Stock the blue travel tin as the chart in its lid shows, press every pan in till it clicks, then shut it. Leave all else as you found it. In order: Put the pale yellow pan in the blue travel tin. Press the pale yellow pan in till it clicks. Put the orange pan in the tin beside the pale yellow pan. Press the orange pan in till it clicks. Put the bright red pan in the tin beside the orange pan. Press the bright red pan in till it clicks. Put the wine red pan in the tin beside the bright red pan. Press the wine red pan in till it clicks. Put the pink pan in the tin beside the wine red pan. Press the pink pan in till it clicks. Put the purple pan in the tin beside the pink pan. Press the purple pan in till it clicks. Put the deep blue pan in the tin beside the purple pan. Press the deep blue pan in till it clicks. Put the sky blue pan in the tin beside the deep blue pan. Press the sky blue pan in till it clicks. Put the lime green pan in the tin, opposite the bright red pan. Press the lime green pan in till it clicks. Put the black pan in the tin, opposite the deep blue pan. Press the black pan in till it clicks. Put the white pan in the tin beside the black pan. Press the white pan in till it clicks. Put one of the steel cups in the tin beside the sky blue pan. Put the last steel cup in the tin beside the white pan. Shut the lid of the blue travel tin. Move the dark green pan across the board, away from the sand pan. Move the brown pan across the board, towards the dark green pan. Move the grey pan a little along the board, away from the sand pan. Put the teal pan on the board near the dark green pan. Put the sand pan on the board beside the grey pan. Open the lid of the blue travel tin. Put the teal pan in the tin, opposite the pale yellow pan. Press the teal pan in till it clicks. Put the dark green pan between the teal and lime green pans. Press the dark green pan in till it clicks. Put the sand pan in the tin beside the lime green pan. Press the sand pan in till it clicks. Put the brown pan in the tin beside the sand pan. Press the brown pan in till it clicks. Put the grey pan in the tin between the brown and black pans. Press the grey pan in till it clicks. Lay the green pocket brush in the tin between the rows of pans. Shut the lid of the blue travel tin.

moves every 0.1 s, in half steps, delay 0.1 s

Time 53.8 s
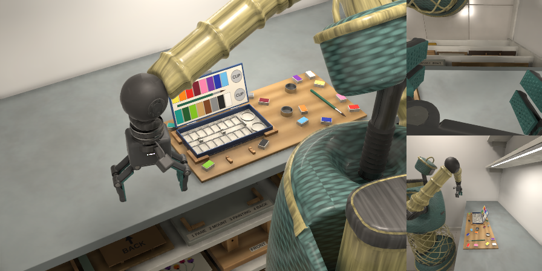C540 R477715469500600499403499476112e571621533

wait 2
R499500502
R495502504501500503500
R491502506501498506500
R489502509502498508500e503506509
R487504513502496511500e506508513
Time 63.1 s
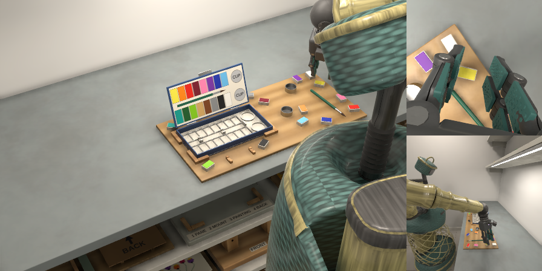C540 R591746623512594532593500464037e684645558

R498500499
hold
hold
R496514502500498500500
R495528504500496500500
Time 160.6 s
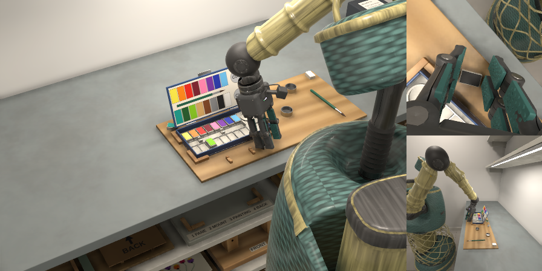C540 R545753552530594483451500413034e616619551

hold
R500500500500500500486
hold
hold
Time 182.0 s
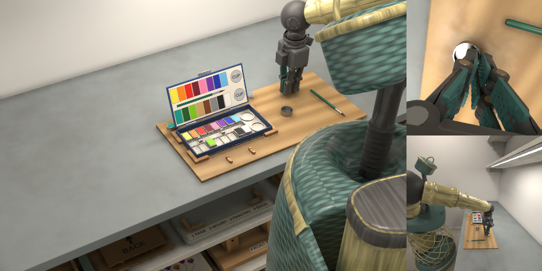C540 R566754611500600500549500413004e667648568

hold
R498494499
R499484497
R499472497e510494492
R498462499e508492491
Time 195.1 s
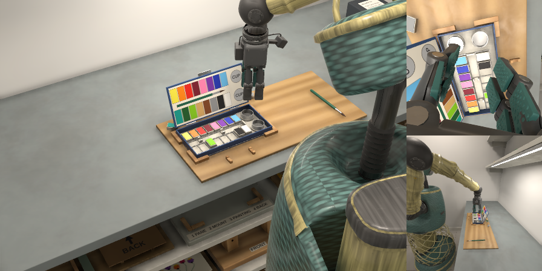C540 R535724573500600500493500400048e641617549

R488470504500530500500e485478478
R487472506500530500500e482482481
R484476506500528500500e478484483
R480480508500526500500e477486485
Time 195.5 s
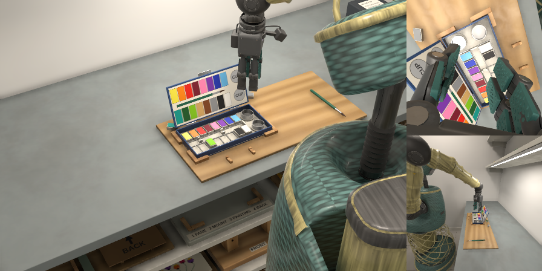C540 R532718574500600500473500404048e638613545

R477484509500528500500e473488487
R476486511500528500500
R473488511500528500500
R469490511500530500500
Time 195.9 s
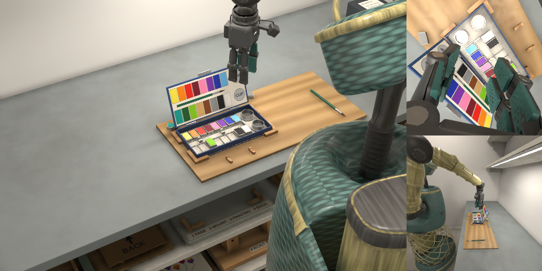C540 R527715576500600500454500411048e631610542

R466494511500532500500
R464496515502534501500
R461498515502536501500e452496490
R457500517500536500500e447500494
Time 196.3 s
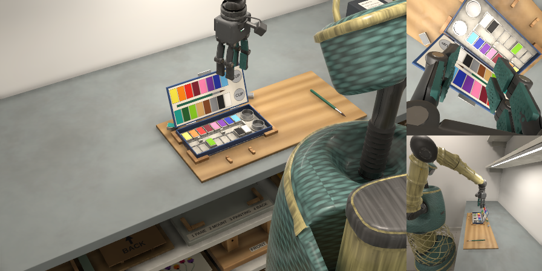C540 R520714579500600500433500425048e621609539

R453504520500536500500e442502493
R452506518502534501500e442502493
R458510516502528501500
R468512512500520500500
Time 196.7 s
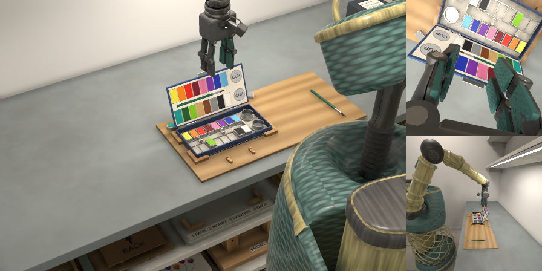C540 R510715583500600500416500445048e609609538

R483510508
hold
R501498498502500501500
hold
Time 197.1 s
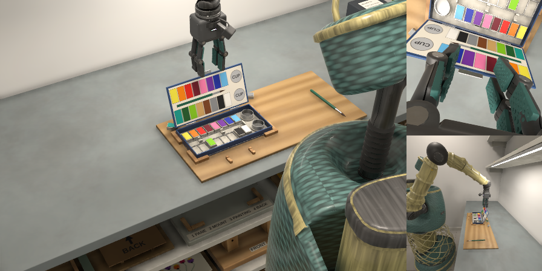C540 R507716584500600500413500451048e606610538

R500502500
R498512499
R499522497
R499526497
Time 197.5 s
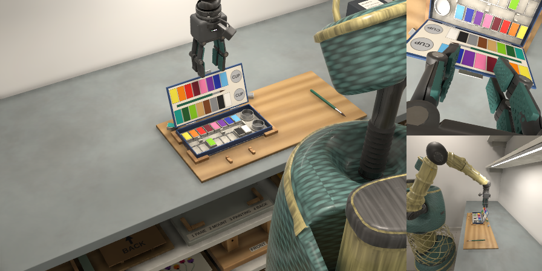C540 R507718584500600500413500451048e605610538

R500522500
R500514500
R500506500
hold
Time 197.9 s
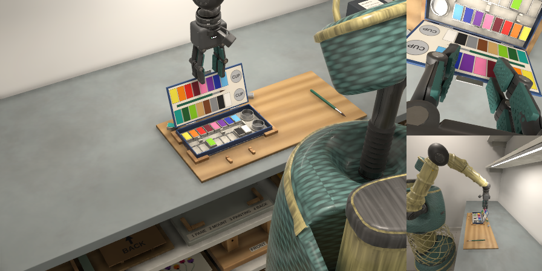C540 R507722584500600500413500451048e604611539

R500500500500500500489
hold
hold
hold
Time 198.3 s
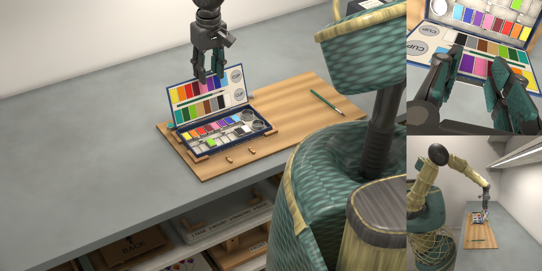C540 R507722584500600500413500451040e604611539

hold
R500500500500500500497
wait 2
R504496491
R510492481
R517490471e520486487
R520490463e525484483
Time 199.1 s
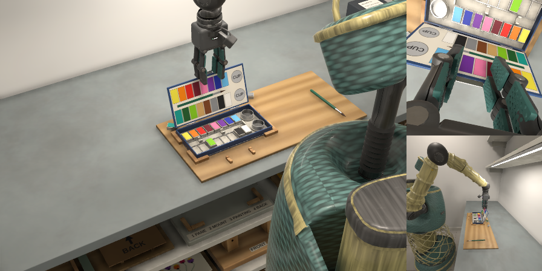C540 R508721581500600500413500451040e607609537

R524492456e524480478
R529496449e525478473
R531504446e524478475
R530510448500500500506
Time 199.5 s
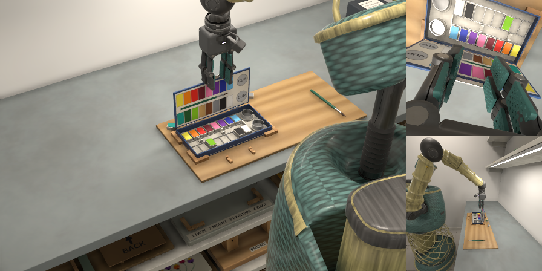C540 R514720571499600500413500451040e612604532

R529516449
R528520451
R525526454
R524530456499500497500
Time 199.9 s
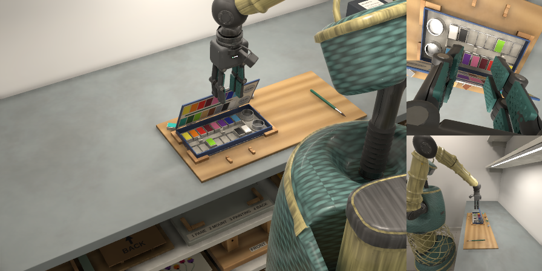C540 R520724560499600500413499451040e615601526

R521536461e497496493
R520540463
R518544469498500499500
R515544474
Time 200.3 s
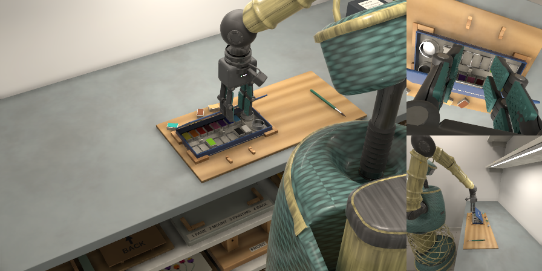C540 R525732552500600500413500451040e614600525

R512544479
R508542484
R505538489
R503532492
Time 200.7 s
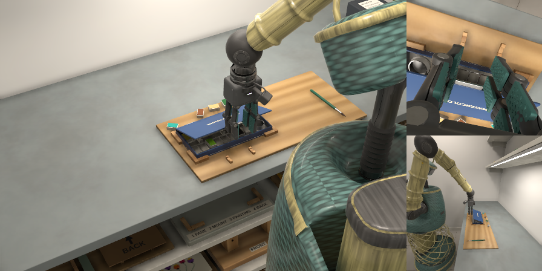C540 R527743547500600500413500451040e610601525

R503528495
R502524497
R501520498e489508509
R501514498e492508509
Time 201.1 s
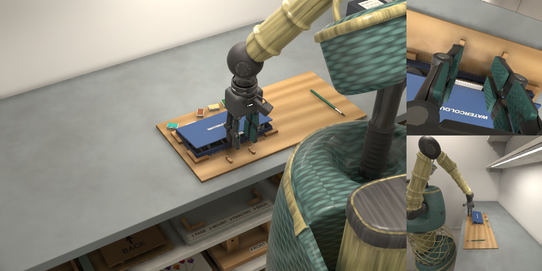C540 R528748546500600500413500451040e606602527

R500510500
R500506500
R500504500
R500504500
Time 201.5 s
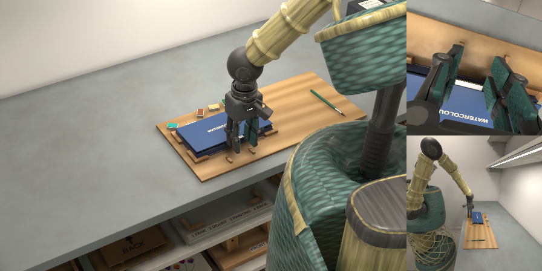C540 R528750546500600500413500451040e605603527

hold
R500502500
R500502500
R500502500
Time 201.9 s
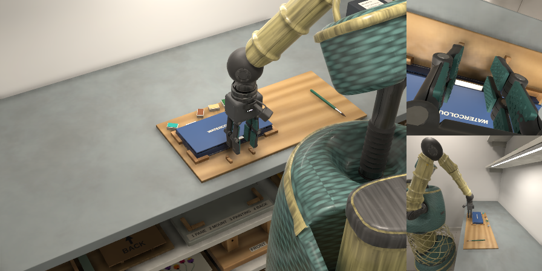C540 R528751546500600500413500451039e605603527

R500502500
R500502500
R500502500
R500502500
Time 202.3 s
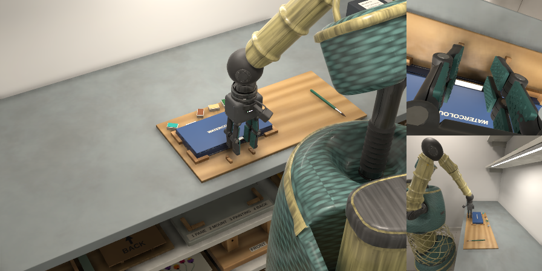C540 R528751546500600500413500451039e604603527

R500502500
R500502500
hold
hold
R500498500
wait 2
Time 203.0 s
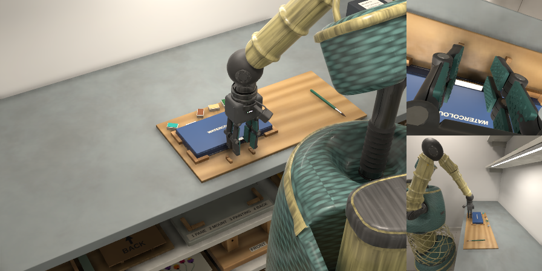C540 R528751546500600500413500451039e604603528

R500500500
R500500500500500500510
R500500500500500500507
hold
hold
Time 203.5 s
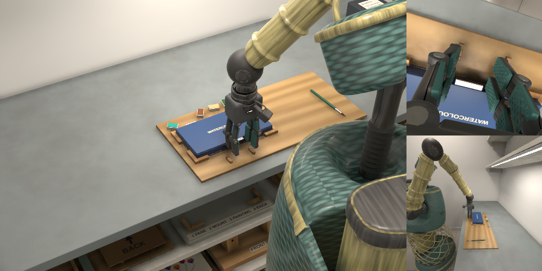C540 R528751546500600500413500451046e604603528

hold
hold
R500494500
R500488500
R500474500
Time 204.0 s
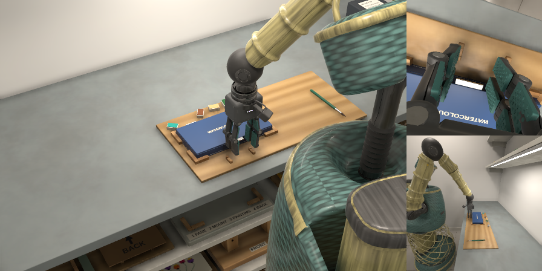C540 R528750546500600500413500451047e605603527

R498464503
R495462523497502498500
R491470547490504493500
R486482575482506491500e517546576
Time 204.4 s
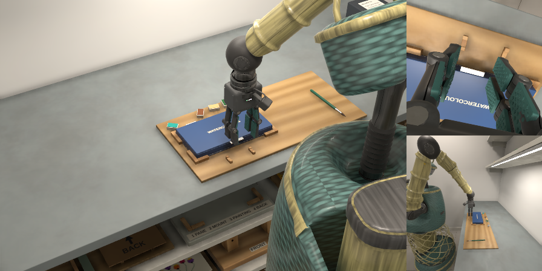C540 R527743551502600497412500452047e610603529

R484492593476510489491
R484498597471512486500
R482500596469512485500
R480502595471510486500e475584582
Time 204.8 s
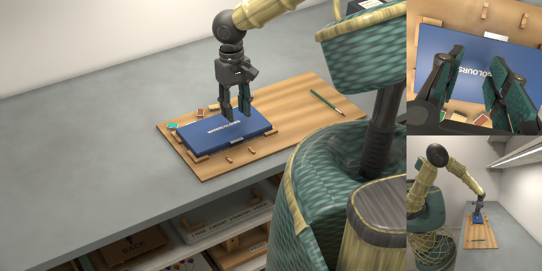C540 R523741572511596475409500459038e609618549

R482504596470510487500
R483506594472512488500
R482508589476510489500
R485518569483506493500
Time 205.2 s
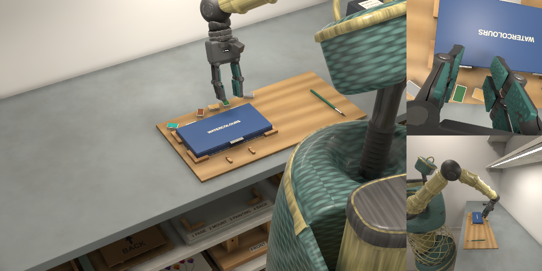C540 R520742592516588455406500466038e602637563

R490524548489504495500
R495516523
R497506505
hold
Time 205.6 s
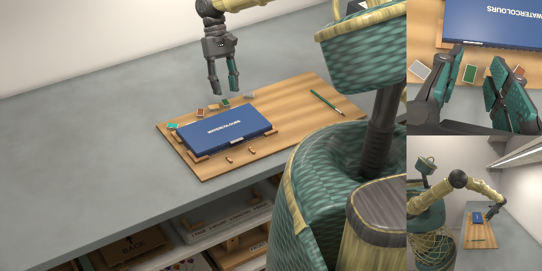C540 R518745599517585450405500468038e598644567

hold
R500514500500502500489e506510509
R501528498500504500500
R503532499
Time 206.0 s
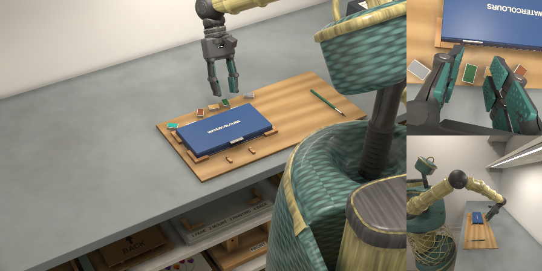C540 R519749599516585449405500470027e598646569

R501524498
R499514497
R500508500
R500504500
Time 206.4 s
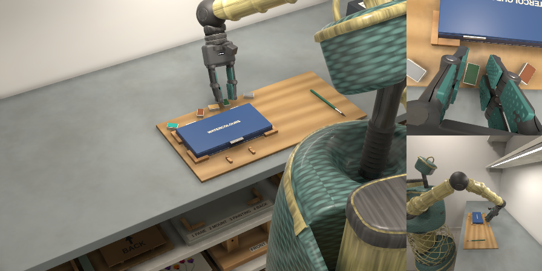C540 R519752599516585450405500470027e598648570

hold
R500500500500500500483
hold
hold
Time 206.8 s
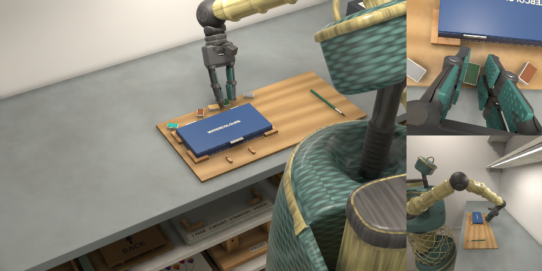C540 R519752599516585450405500470018e598648570

hold
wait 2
R501492498
R501484498
R498472499
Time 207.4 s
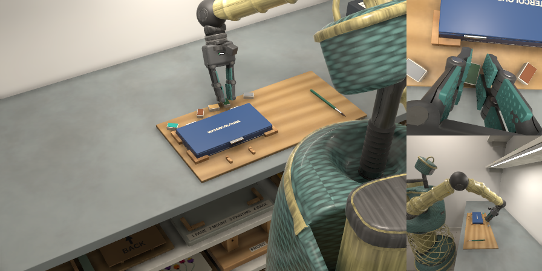C540 R519751599516585450405500470018e598647569

R499462494
R503460478
R508466455
R510476430e527458477
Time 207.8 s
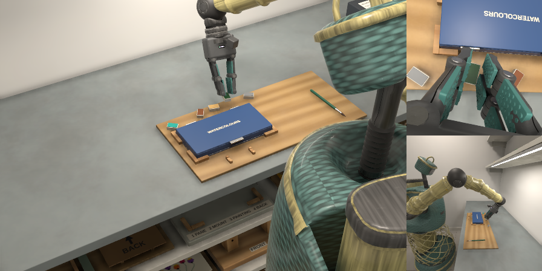C540 R519743594516585450405500470018e600640565

R514486411
R516494403
R515498402497498501500
R516500400e521464476
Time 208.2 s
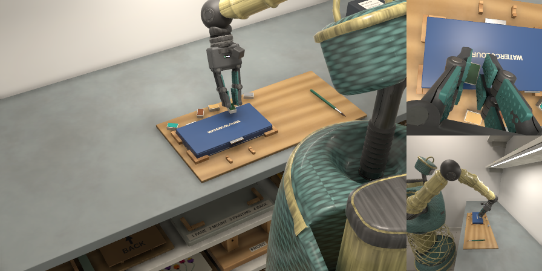C540 R523742571517585450405500469018e606630559

R516500400e519464474
R515502402500500500500e515468474
R514510403e509474475
R512522420e500486486
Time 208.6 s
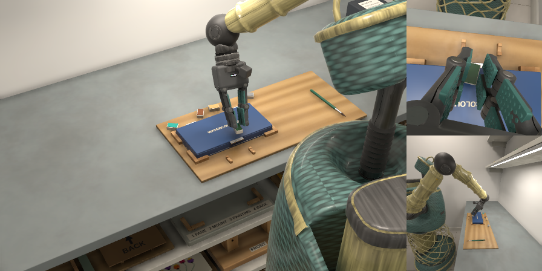C540 R526743552517585450405500468018e609623553

R510532442e493496496
R504542469e487510508
R501542488
R499530497
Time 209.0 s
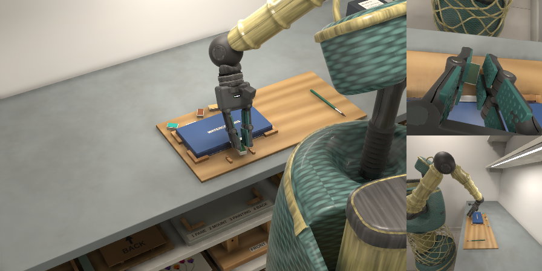C540 R527751544517585450405500468018e607624554

R500514500
R500504500
hold
hold
R500500500
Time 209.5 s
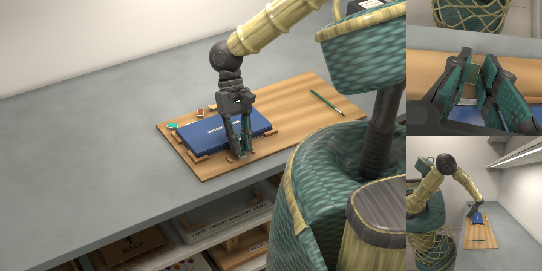C540 R527752544517585450405500469018e606625554

hold
hold
hold
R500500500500500500510
R500500500500500500507
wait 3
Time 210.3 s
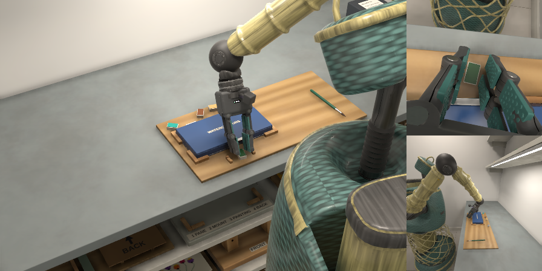C540 R527752544517585450405500469025e606625555

hold
R500494500
R500488500
R500474500
R498464503
R490462515500502500500
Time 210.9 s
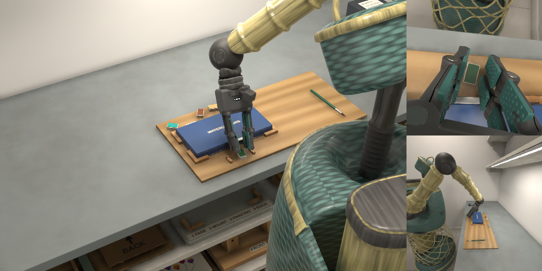C540 R527747544516585450405500469025e608622553

R480466530500506500500
R466476552500512500500
R456486569500518500513e485522519
R451494578500522500500e481532526
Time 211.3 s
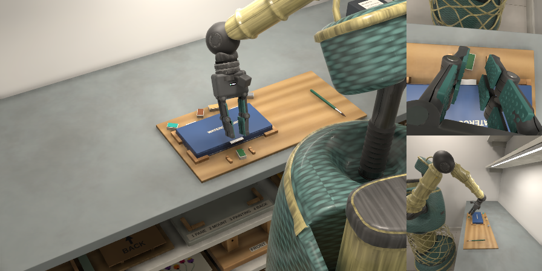C540 R522742552513585449403500475025e606624554

R448498583500524500500
R449500581500524500500
R449502581502524501500
R450506580502524501500
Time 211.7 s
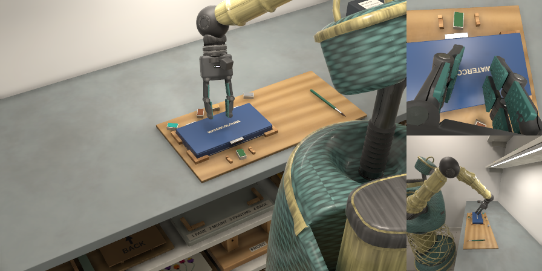C540 R509741573503585447400500495038e600631558

R451510573502520501500e469542525
R462518557500514500500
R475522538500510500500
R488516518
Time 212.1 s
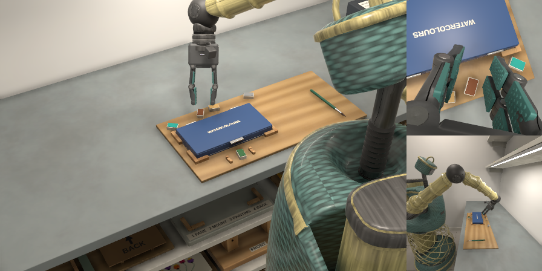C540 R502744585498584446400501505038e594639563

hold
hold
hold
R501514498502500501489
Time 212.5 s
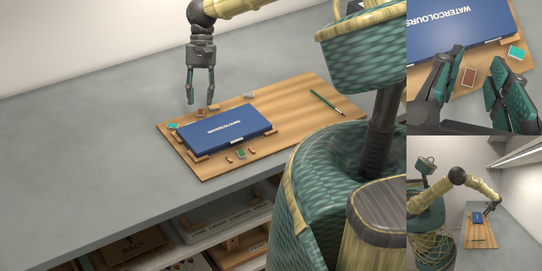C540 R501745586497585447400500507038e594640563

R499528497
R498530499
R500524500
R500516500
